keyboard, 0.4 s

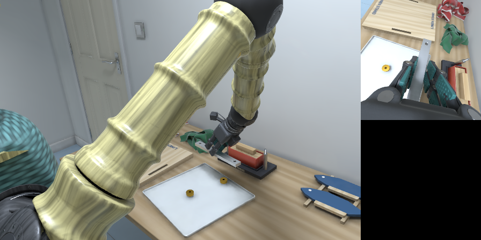R 80 567 1005, -38 78 50, 80 1 60, 25. Base. Camera 730, -4 41 91, 100 9 0

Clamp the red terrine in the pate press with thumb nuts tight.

> d75 f4 w60 q3 x11
